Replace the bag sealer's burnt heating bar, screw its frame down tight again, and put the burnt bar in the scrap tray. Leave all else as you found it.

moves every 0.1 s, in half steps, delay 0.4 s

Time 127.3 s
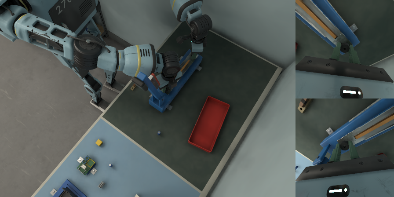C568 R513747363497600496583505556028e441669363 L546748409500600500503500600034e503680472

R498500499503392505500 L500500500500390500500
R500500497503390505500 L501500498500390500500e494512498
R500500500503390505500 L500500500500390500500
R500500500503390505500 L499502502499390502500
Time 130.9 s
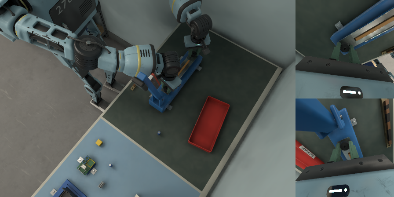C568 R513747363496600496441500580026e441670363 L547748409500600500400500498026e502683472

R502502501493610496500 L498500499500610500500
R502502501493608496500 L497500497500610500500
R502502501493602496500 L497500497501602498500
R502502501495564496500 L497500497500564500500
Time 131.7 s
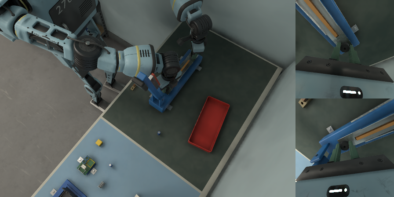C568 R513747363497600496581505558025e440670363 L547748409500600500499500600026e504680472

R502500501502482501500 L498500499499482502500
R500500500502446504500 L498500499500446500500e496508499
R500502500502410504500 L499500502500410500500
R498502499503394505500 L499500502499394502500
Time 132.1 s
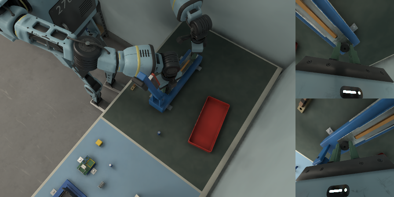C568 R513747363497600496584505555026e440670362 L547748409500600500504500600026e504680472

R498500499503392505500 L502500501499390502500
R500500500503390505500 L500500500499390502500
R501500498503390505500 L500500500500390500500
R500500500503390505500 L500500500500390500500
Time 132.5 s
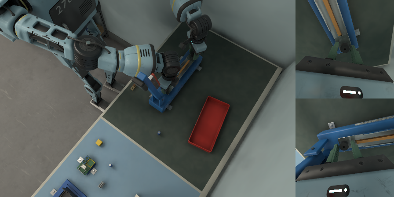C568 R513747363497600496548505587037e441670363 L546748409500600500457500590038e503681472

R500500500503392505500 L500500500499392502500e493512496
R500500497503392505500 L500502500499392502500
R500500500503390505500 L500502500500390500500
R500500500503390505500 L500500500500390500500
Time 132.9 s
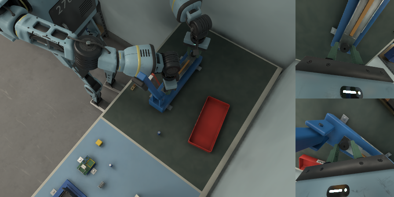C568 R513747363496600496469503595037e441671363 L547748409500600500404500529038e503682472

R500500500505390507500 L500500500499390502500
R500500500505390507500 L500500500499390502500
R499502502503390505500 L500500500500390500500
R500500500503390505500 L500500500500390500500
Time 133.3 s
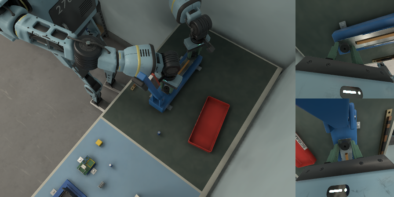C568 R513747363497600495409499541037e441670363 L547748409500600500414500450038e502684471

R501500498503392505500 L498500499499392502500
R502500501503392505500 L500502500499392502500e491514492
R499500502503398505500 L499502502500398500500
R498500499502436504500 L498500499500436500500
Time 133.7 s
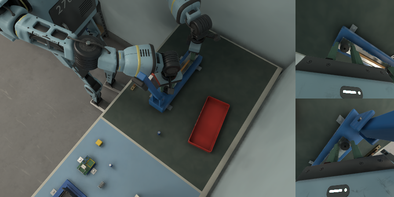C568 R513747363496600495408495461037e441671363 L547748409500600500478500402038e501685471

R501500498502478501500 L500498500500478500500
R502500501
R499500502500500500500
L500500500500500500500
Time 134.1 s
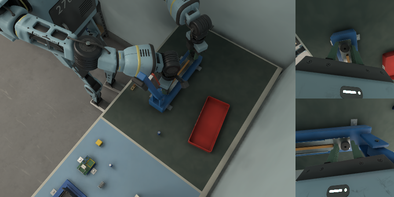C568 R513747363497600495460494408037e440671363 L546748409501600500551499414038e499688470

L500500500
R500500500500502500462 L500500500500500500462
R502500501500506500500 L500500500500504500500
R502500501500516500500 L500500500500516500500
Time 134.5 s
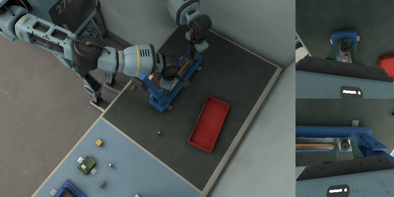C568 R513747363497600495464495407037e440671363 L546748409500600500555500416038e499688470

R502500501500552497500 L500500500500554500500
R502500501497588495500 L500500500500590500500
R502500501495606493500 L500500500501606498500
R502500501497610495500 L501500498501610498500
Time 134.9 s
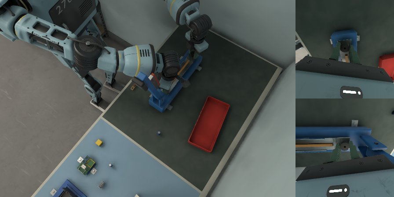C568 R513747363496600495461494408027e440671363 L546748409500600500553500415027e499688470

R502500501497610495500 L501500498501610498500
R502500501497608495500 L501500498501610498500
R502500501495608493500 L501500498501610498500
R502502501495610493500 L501500498501610498500
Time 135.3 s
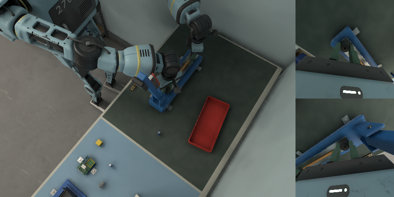C568 R513747363496600496408495460027e441671363 L546748409500600500479500402027e501686471

R502502501496610492500e501492498 L501500498500610497500
R502502501496610492500 L500500497500610497500
R502502501495610493500 L500500497500610497500
R502502501495610493500 L500500497500610497500e502500501
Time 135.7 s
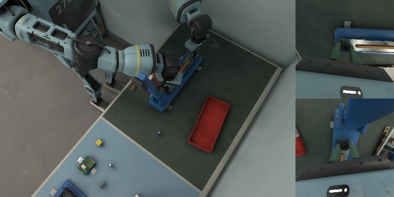C568 R513747363496600495405497530026e441671364 L546748409499600500420499440027e502684471

R502502501495610493500 L500500497500610497500
R502502501494608495500 L500500497500610497500
R502502501494608495500 L498500496500610497500
R502502501493610496500 L497500497500610497500
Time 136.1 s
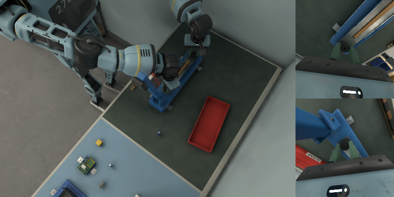C568 R513747363496600497458501591026e441670364 L547748409499600500402499519027e502682471

R502502501493610496500 L497500497498610499500
R502502501493602496500 L497500497500604500500
R502500501494562498500 L497500497500564500500
R502500501498522499500 L498500499500524500500
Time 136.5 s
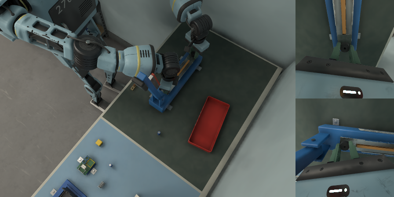C568 R513747363496600497548504588026e441670363 L547748409500600500456500590027e503681472

hold
hold
R502500501500494500511 L497500500500494500511
R502500501500482500500 L497500500499482502500
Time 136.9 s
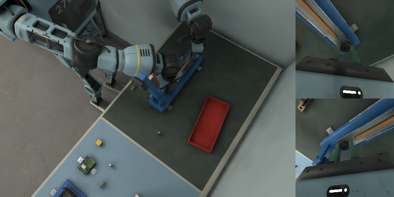C568 R513747363497600496584505555026e441670363 L547748409500600500504500600027e503680472

R502500501500446503500 L498500499499446502500
R500502500503410505500 L502500501500410500500
R498502499505394507500 L500500500500394500500
R498500499503392505500 L499502502499390502500e496514499
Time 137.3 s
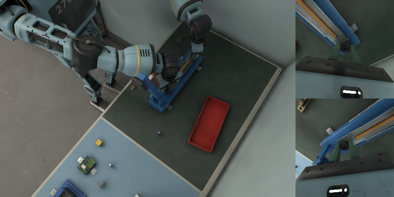C568 R513747363497600496582505557034e441670363 L546748409500600500502500600036e503680472

R500500500503390505500 L500500500499390502500
R500500500503390505500 L500500500499390502500
R500500500503390505500 L500500500500390500500
R500500497503390505500 L500502500500390500500
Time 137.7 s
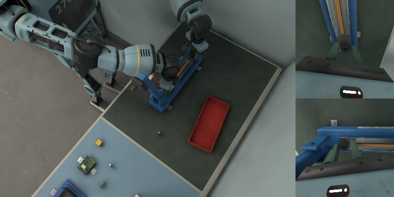C568 R513747363496600496530505595037e441670364 L547748409500600500440501580038e503680472

R498500499503390505500 L498500499499390502500
R500500500503390505500 L500500500499390502500
R500500500503390505500 L500500500499392502500
R500500500503392505500 L500500500500392500500
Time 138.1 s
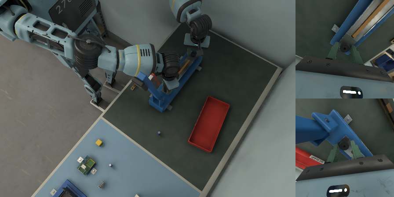C568 R513747363496600496441501581037e441670364 L547748409501600500400501499038e502683471

R500500500503392505500 L498502499500390500500e494514495
R500500500505390507500 L500500500500390500500
R500500500505390507500 L500500500499390502500
R502500501503392505500 L500498500499390502500
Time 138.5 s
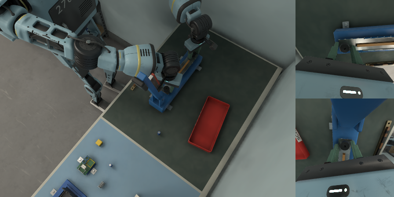C568 R513747363496600495402498522037e441670364 L547748409500600499425500433038e501684471

R500500500503390505500 L499502502500390503500
R500502500503398505500 L500502500500398500500
R500500500503436503500 L501500498500438500500
R500500500 L500500500500478500500
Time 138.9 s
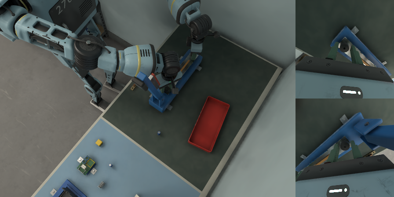C568 R513747363496600496418495443037e441670363 L547748409500600499499499400038e500686471

hold
hold
R499500502499504502463 L500500500500506500463
R500500500498516499500 L500500500500516500500
